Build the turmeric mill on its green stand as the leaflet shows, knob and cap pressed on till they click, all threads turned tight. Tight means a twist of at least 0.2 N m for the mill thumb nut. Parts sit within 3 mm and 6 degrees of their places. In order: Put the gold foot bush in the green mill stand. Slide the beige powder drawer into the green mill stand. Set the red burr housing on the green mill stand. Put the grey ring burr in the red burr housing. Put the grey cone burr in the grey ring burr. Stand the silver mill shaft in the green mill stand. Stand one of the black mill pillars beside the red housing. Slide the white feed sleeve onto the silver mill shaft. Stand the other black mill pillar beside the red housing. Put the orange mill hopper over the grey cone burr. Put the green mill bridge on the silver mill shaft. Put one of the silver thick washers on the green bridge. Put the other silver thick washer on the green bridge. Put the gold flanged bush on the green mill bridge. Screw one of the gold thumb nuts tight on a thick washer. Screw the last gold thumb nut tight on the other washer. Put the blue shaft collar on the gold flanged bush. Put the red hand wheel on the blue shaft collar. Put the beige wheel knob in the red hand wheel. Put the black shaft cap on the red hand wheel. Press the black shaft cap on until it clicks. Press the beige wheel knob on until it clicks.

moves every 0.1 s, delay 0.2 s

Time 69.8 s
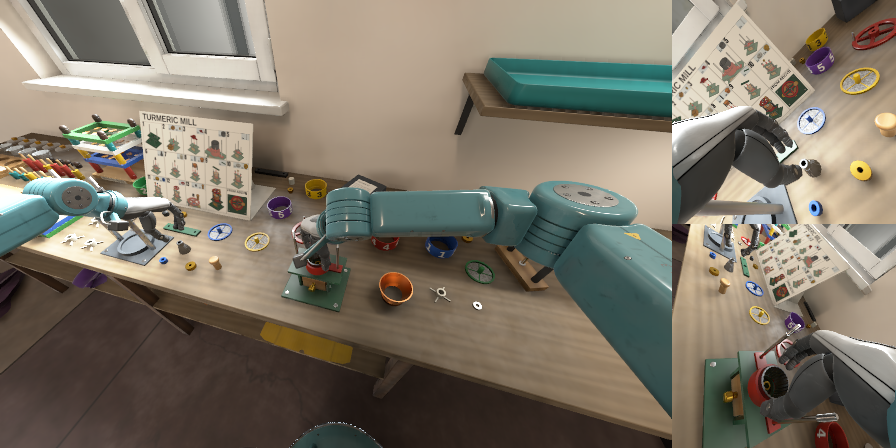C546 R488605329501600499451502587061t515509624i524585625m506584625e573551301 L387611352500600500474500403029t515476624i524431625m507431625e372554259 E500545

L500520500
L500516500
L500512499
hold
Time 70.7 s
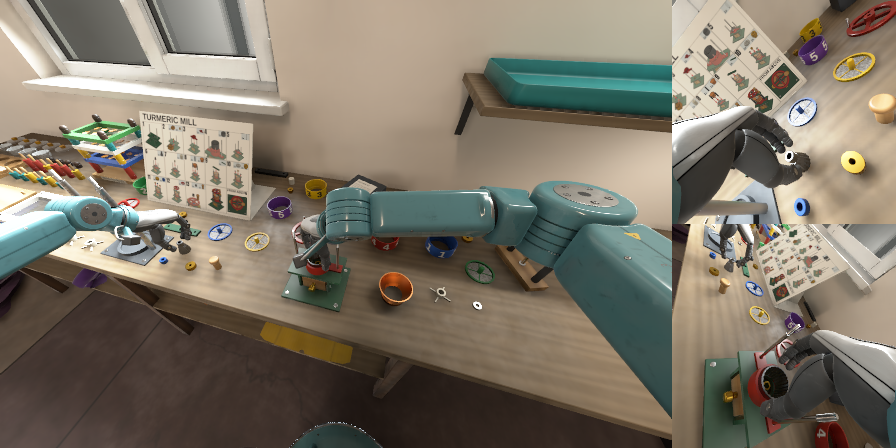C546 R488605329501600499451502587061t515509624i524585625m506584625e573551301 L387621352500600500474500404029t515475624i524431625m507431625e373557259 E500545

Lt500495500i500504500m500504500
Li500504500m500504500
Lt500496500i500504500m500504500
Lt499496500i500504500m500505500
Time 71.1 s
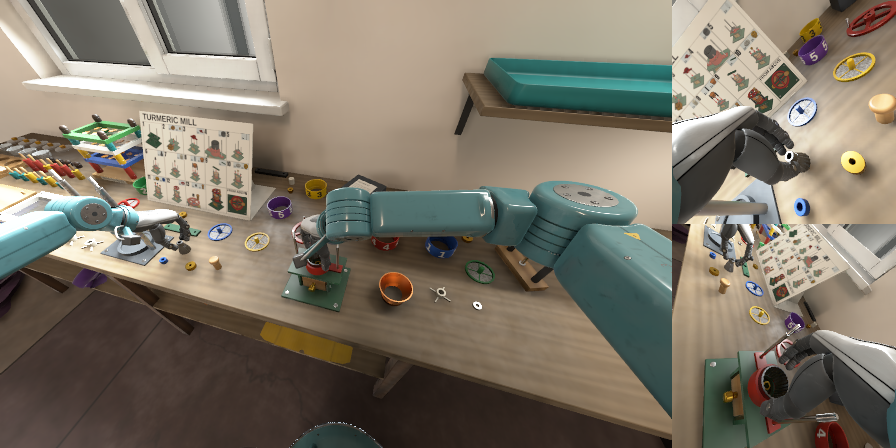C546 R488605329501600499451502587061t515509624i524585625m506584625e573551301 L387621352500600500473500404018t516469624i524437625m507436625e373557259 E500545

Lt499495500i500504500m500504500
Lt500495500i500505500m500505500
Lt500499500i500501500m499500500
Lt501495498i499502499m500501499
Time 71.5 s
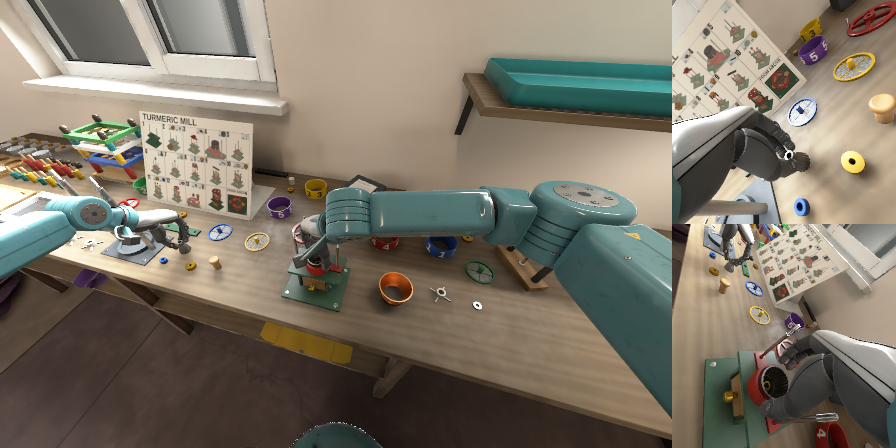C546 R488605329501600499451502587061t515509624i524585625m506584625e573551301 L387621352500600500473500404010t515466625i524441626m507441625e373557259 E500545

Lt501491496i499503498m500503498
Lt501491497
Li499505499
hold
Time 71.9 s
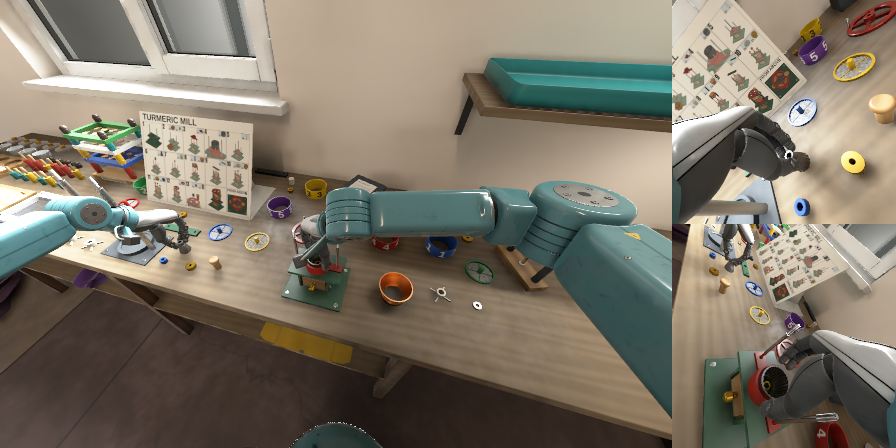C546 R488605329501600499451502587061t515509624i524585625m506584625e573551301 L387621352500600500473500404009t515465624i524441625m506441625e373557259 E500545

hold
hold
R500493500 L500491500
R500484500 L501481500
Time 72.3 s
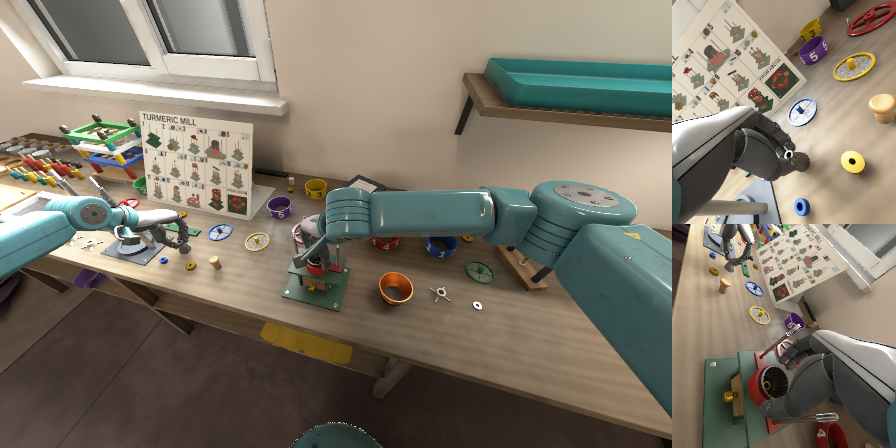C546 R488605329501600499451502587061t515509624i524585625m506584625e573551301 L387621352500600500474500404008t515465624i524441626m507442625e373557259 E500545

R500474500 L505474498e495487497
R500468500e500479502 L512474495500501500500
R500466500 L522473491
R500465500 L530472487
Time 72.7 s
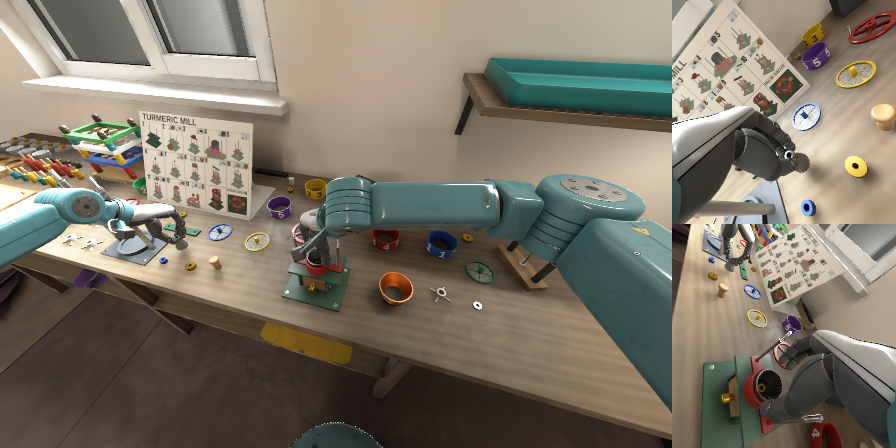C546 R488599329501600499451501587061t515509624i524585625m506584625e573548301 L388615352500600500473500404008t515465624i524441626m507442625e372554258 E500545

R500469499 L536470484
R500474500 L540469482500501500500
R500481500 L542468481
R500486500 L543469481
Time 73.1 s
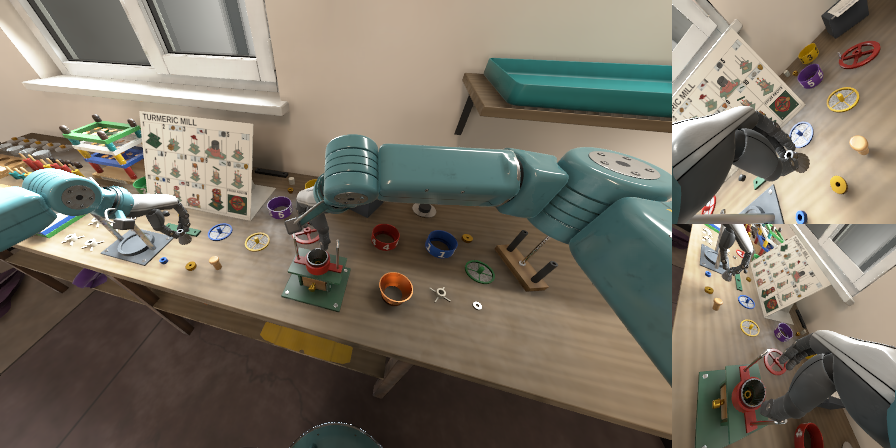C546 R488584329501600499451502587061t515509624i524585625m506585625e573539302 L401602346500600500473500404008t515465624i524441626m507442625e370549255 E500545

R500492500 L543469482499501499500
L544470482
L543470481500501500500
L543471481500501500500
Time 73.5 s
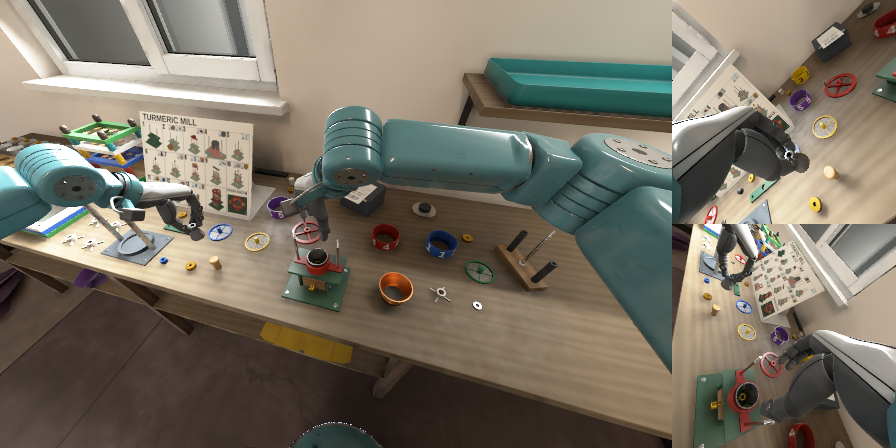C546 R488579329501600499451502587061t515509624i524585625m506585625e573537302 L417590339500600500472500404008t515465624i524441626m507442625e370547255 E500545

L543470481e510492521
L543470482499501500500e512490525
L541472482
L538475484500501500500
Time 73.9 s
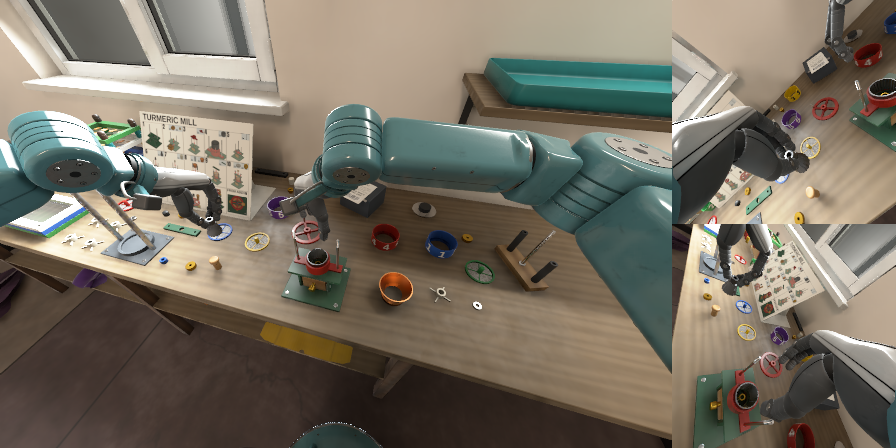C546 R488579329501600499451502587061t515509624i524585625m506585625e573537302 L437576330500600500470500404008t515465624i524441626m507442625e374544265 E500545

L532478486
L526482488
L520486491499501500500
L514490494
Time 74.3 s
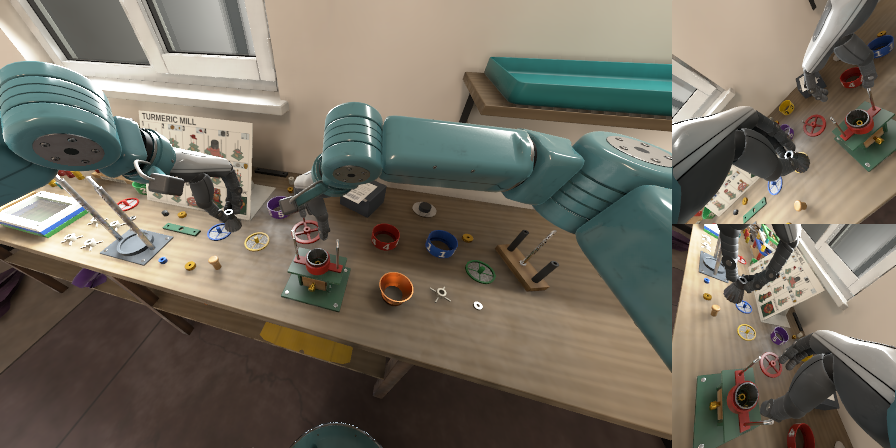C546 R488578329501600499451502587061t515509624i524585625m506585625e573537302 L451567324500600501469500405008t515465624i524441626m507442625e379541273 E500545

L507495497
hold
hold
hold
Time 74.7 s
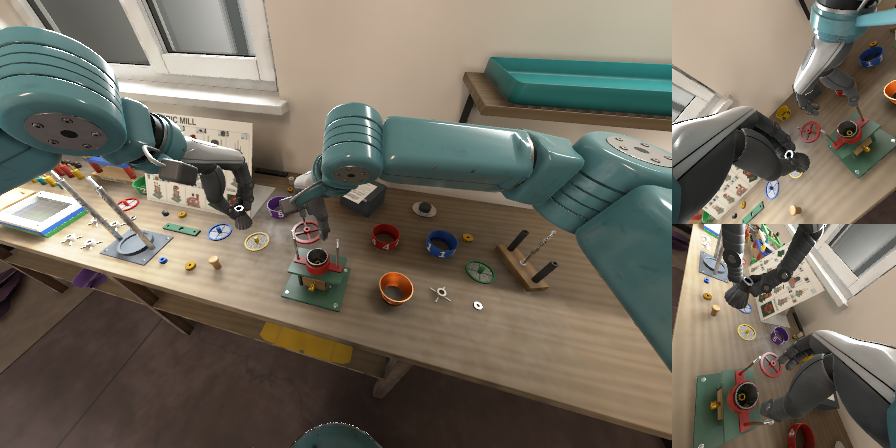C546 R488578329501600499451502587061t515509624i524585625m506585625e573537302 L457562322500600500469500405008t515465624i524441626m507442625e383538278 E500545

Ri500501500
Rt500495500i498506501m499489498
Rt500488500i495514500m499468479
Rt501482499i494518499m499461461
Rt501483498i494513498m500472455
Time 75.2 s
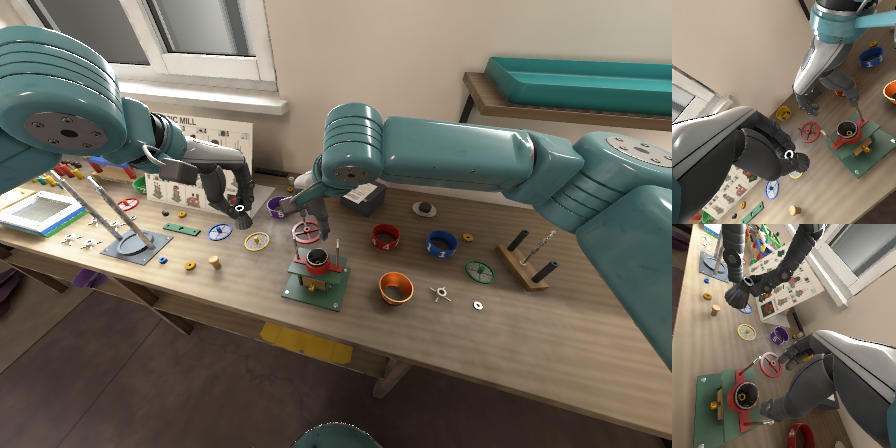C546 R488578329501600499451502587062t515507625i523589626m506579624e573537302 L457562322500600500469500405008t515465624i524441626m507442625e383539278 E500545

Ri496508498 Lt500493498i499505498
Rm501498486
Rm501499495
L501499500
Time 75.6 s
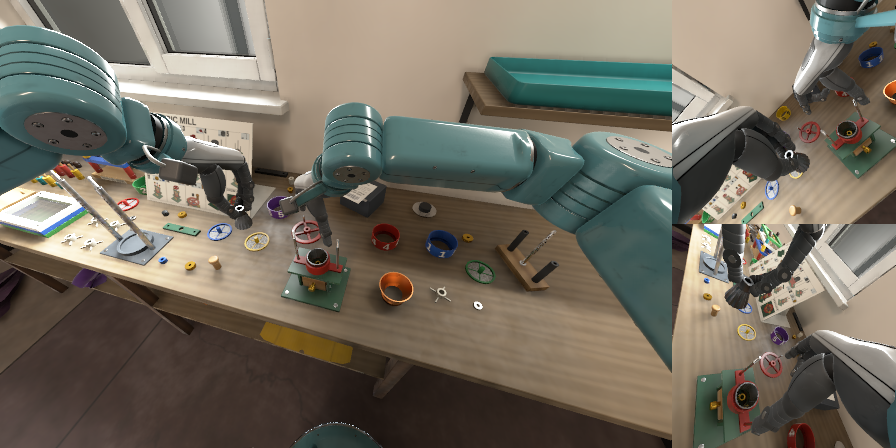C546 R488578329501600499451502587070t515489623i516604624m505544579e573537302 L457563322500600500469500405008t515465624i524441626m507442625e383539278 E500545

hold
R505500500499502500500t500511502i500494502
R515500501499505501500t500517502i500489502e512497497
R527500501499510502500t499517501i499489501
